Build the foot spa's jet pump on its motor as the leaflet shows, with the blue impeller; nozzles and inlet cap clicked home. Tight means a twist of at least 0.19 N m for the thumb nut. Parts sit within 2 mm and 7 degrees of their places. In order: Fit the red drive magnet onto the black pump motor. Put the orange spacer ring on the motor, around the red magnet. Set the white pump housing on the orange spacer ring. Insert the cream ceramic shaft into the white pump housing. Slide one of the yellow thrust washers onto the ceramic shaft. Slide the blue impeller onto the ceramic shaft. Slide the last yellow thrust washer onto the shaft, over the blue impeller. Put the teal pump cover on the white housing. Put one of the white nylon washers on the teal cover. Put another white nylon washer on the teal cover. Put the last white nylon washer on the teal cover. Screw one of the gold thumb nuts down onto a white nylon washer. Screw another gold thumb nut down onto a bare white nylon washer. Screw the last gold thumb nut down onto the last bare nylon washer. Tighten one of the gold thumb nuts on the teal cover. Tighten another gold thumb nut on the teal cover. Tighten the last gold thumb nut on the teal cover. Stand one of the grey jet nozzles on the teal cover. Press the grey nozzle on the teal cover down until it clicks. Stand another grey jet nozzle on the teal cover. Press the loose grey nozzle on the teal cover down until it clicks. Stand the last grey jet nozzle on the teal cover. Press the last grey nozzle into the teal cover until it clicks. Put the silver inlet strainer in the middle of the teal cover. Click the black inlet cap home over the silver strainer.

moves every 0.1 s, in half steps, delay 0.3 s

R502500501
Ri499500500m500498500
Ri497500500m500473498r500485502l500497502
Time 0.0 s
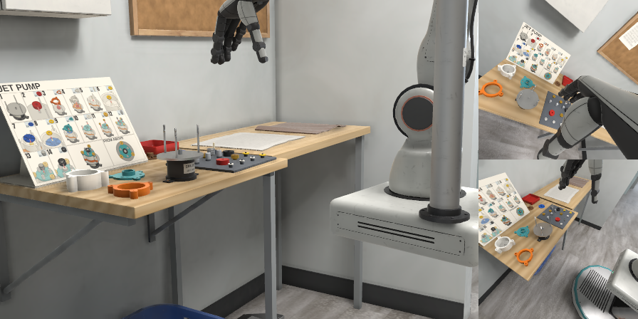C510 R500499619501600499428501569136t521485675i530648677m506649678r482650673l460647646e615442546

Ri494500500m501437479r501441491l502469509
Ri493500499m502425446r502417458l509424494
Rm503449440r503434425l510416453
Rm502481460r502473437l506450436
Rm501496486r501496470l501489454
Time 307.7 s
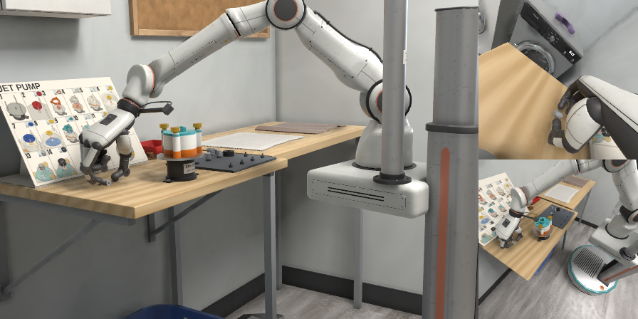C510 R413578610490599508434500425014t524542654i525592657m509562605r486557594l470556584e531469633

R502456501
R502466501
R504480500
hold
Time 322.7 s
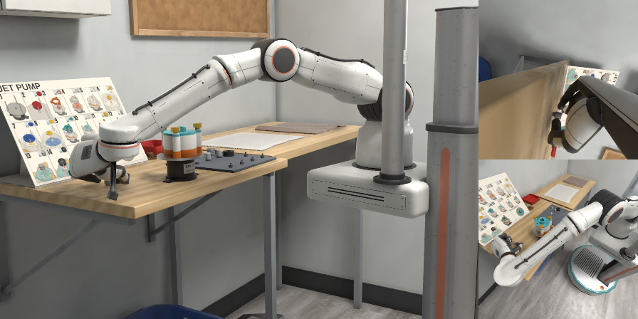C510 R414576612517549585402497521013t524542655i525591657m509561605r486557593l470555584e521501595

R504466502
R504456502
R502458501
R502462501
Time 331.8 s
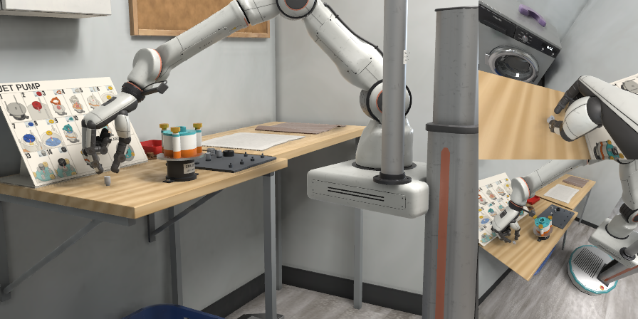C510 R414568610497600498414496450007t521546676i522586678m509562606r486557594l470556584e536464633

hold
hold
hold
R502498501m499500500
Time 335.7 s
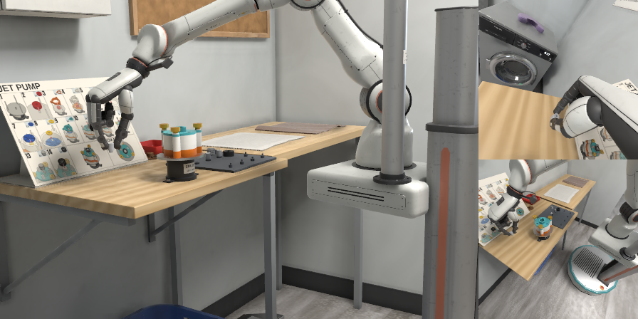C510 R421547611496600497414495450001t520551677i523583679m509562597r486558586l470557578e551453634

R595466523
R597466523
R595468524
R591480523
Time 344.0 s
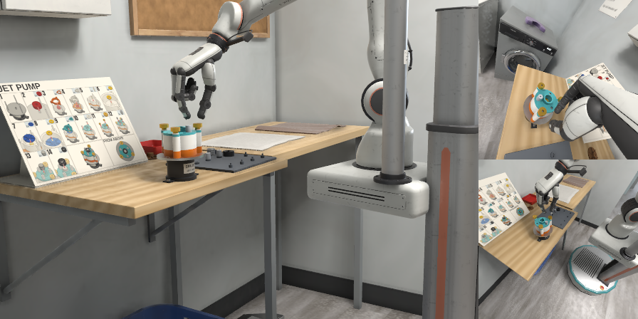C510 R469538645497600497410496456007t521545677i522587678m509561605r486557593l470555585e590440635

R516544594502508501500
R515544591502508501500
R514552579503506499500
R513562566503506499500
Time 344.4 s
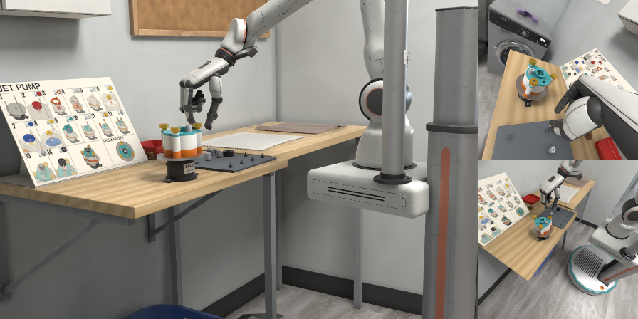C510 R472548666496600497408495461008t521545677i522588678m509562606r486557594l470556585e584441640

R508558539
R504546515502502501500
R501524503
R503508499
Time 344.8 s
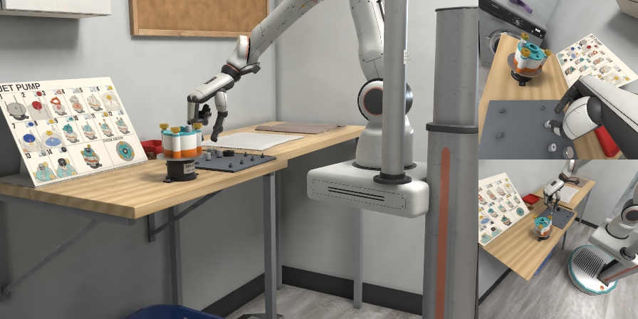C510 R474561680496600497406496465008t521545677i522588678m509562606r486557594l470556585e577443648

hold
hold
hold
R501514498
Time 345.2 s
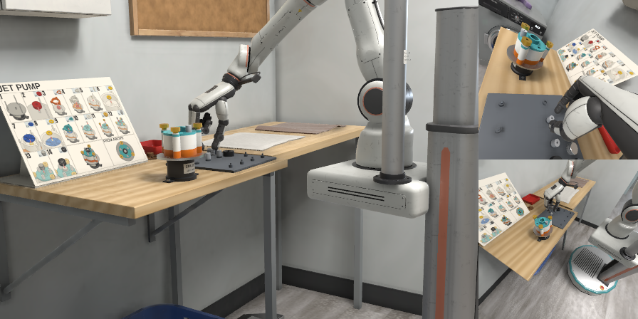C510 R474564681496600498406496465008t521545677i522588678m509562606r486557594l470556585e576444649

R501528498
R503528499
R503520499
R502508501
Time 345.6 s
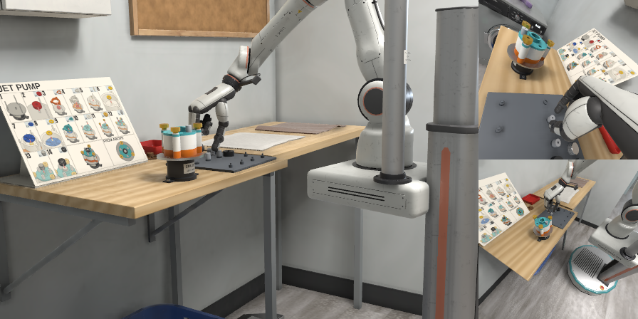C510 R474567680496600498406496465008t521545677i522588678m509562606r486557594l470556585e574444649

hold
hold
R503498499
hold
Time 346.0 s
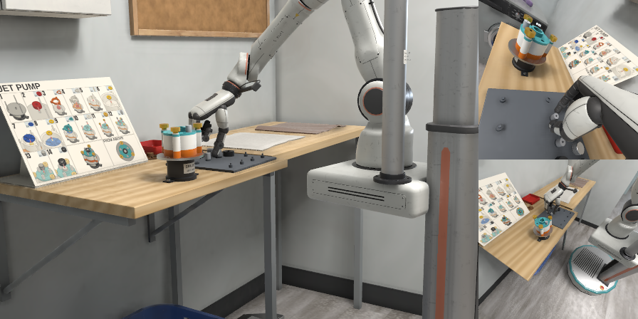C510 R474570681496600498406496465008t521545677i522588678m509562606r486557594l470556585e573445650

hold
Rt500506500i500496500
hold
Rt500505500i500496500
hold
Rt500503499i500497499m500500498r500500499l501500499
Rm500500496r500500496l501500496
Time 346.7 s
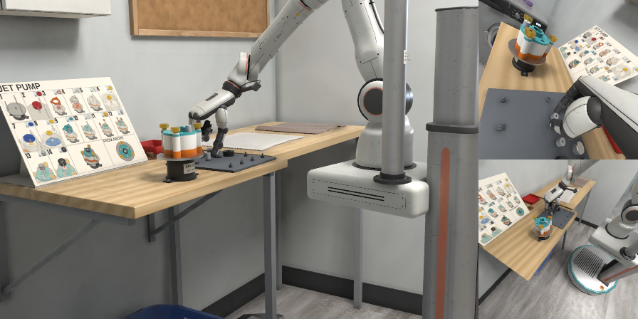C510 R474570680496600498406496465002t521550677i522585678m509562606r486557594l470556585e573445650

Rt500505499i501496499m500499495
Rm500500495r500500496l500500496
Rt500504499m500500496r500501497l500501497
Rr500501497
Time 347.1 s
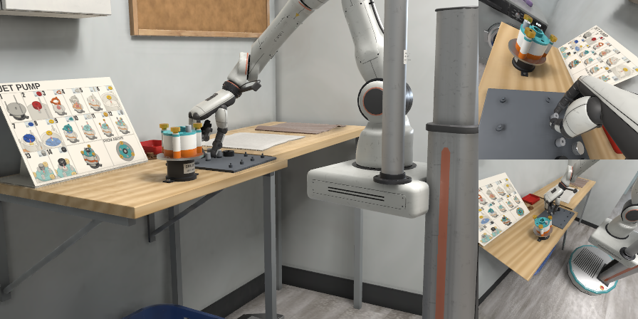C510 R474570681496600498406496465001t521550677i522584678m509562603r486557591l470556582e573445650

hold
hold
hold
hold
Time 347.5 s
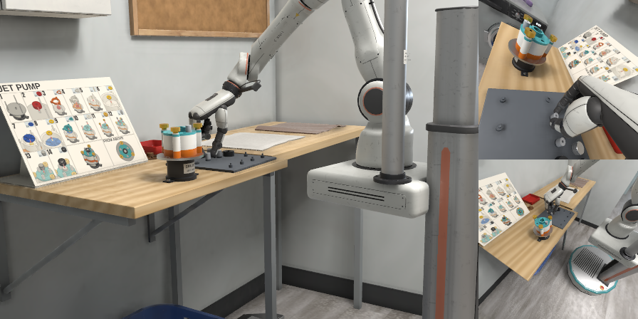C510 R474570681496600498406496465001t522551677i523584678m509562598r486558587l470557579e573445650

R503492499
R501478498
R497460483
R489446457
R482440434
R479438422
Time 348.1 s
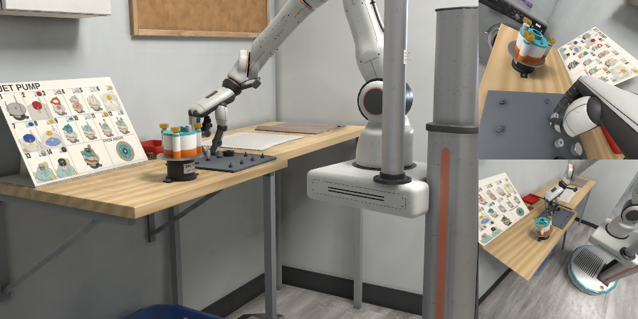C510 R474566679496600498406495465001t522551677i523584678m509562598r486558587l470557579e575444648

R477438416
R476436414
R477438416
R477436416
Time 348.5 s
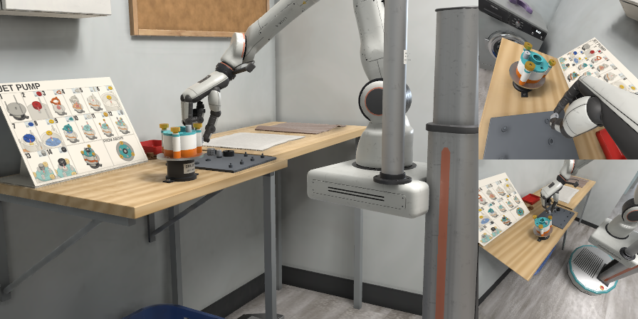C510 R469552663496600499406496465001t522551677i523584678m509562598r486558587l470557579e583441640

R477438416
R477446416
R480470433
R492510465
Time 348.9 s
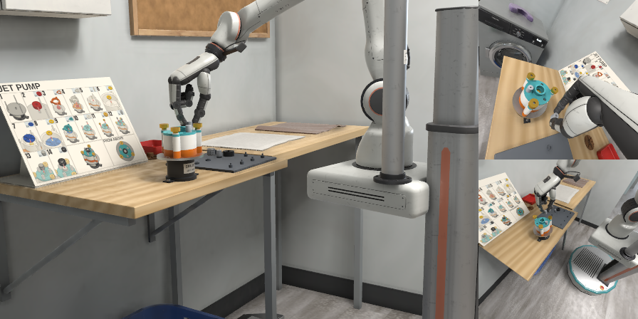C510 R463539644497600499406496465001t522551677i523584678m509562598r486558587l470557579e588440636

R498526490
R502516501
hold
R504500502
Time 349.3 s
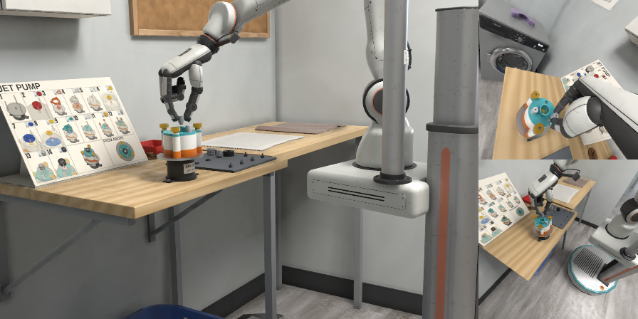C510 R460538635497600499406497465001t522551677i523584678m509562598r486558587l470557579e587440635

R502500501
hold
hold
R504500502499500502500
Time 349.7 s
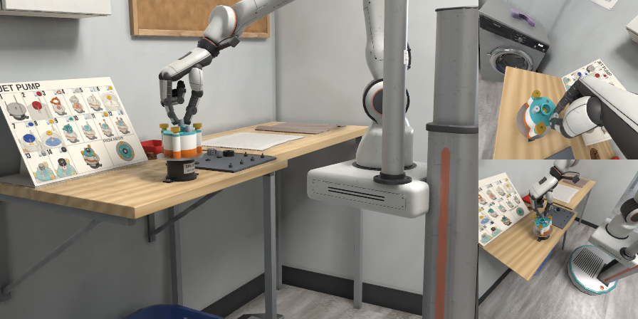C510 R460539635496600498406496465001t522551677i523584678m509562598r486558587l470557579e587440635

R504504502
R504506502499500502500
R502504501
R502502501
hold
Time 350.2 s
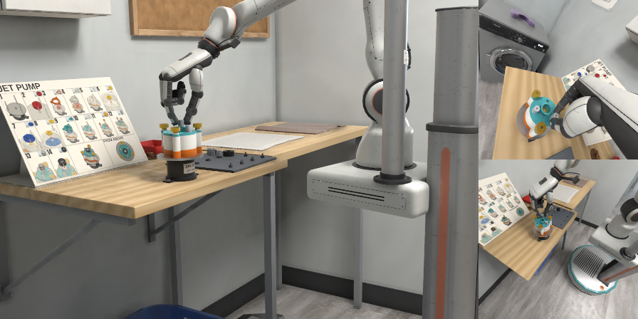C510 R460540635496600498406495465001t522551677i523584678m509562598r486558587l470557579e587440635

hold
hold
Rt500502500i500498500m500500499
Rt500499500i500499500m500500499
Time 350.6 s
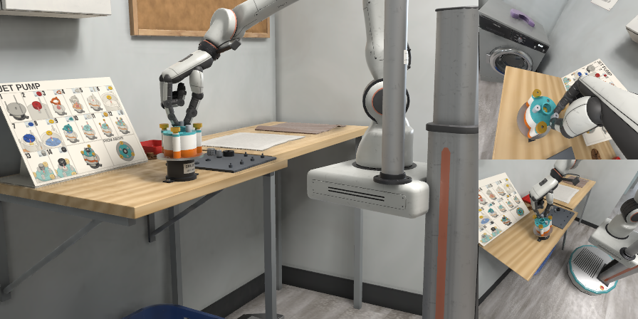C510 R460540635495600498406495465000t522551677i523584678m509562598r486558587l470557579e587440635

Ri500501500m500500501
Rt500498500i500502500m500500501
Rt500498500i500503500
Rt500497500i499503500
Rt500496500i499503500m500500502r500500503l500500502
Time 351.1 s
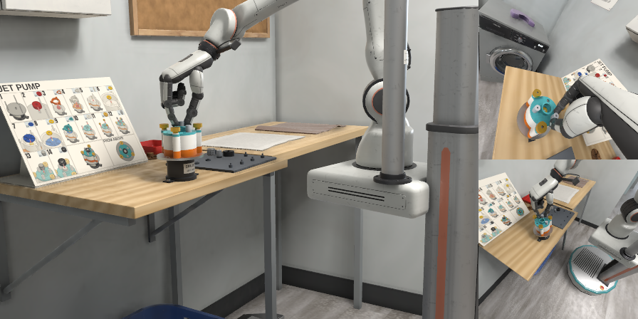C510 R460540635495600498406495465002t521550677i523585678m509562598r486558587l470557579e587440635

Rm500500503
Rm499500503r500500503l500500502
Rm499500503r500500503l500500502
Rm499500503r500500503l500500502
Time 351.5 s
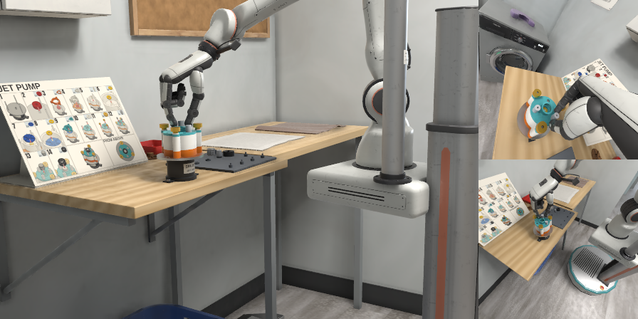C510 R460541635495600498406495465008t521546677i522588678m510562600r486558588l469557580e587440635

Rm500500503r500500503l500500502
Rr500499502
Rl501499501
Rl501499501
Rl501499501
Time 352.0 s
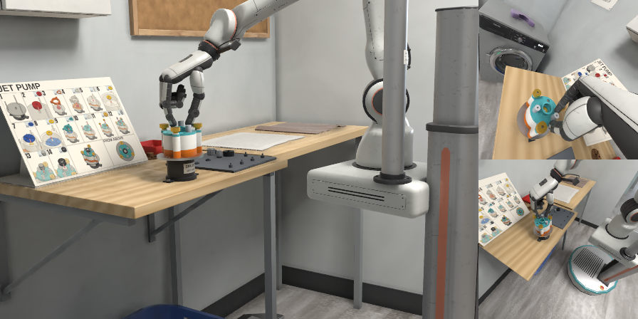C510 R460541635495600498406495465009t521545677i522589678m509562605r486557594l470556584e587440635

hold
R504492502
R504482502
R504474502
R504476502
R504482502
R502490501
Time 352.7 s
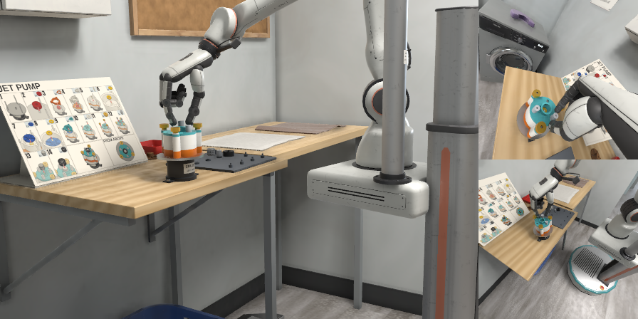C510 R460538635495600498406495465009t521545677i522589678m509562605r486557594l470555584e588440635

hold
R502498501
hold
hold
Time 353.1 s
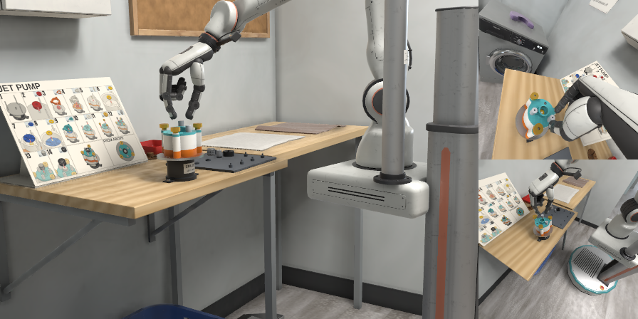C510 R460535635495600498406495465009t521545677i522589678m509562605r486557594l470555584e589440635

hold
Rt500506500i500494500
R500498500
Rt500506500i501493500
R500500500t500505500i501494500
Rt500505500i501494500
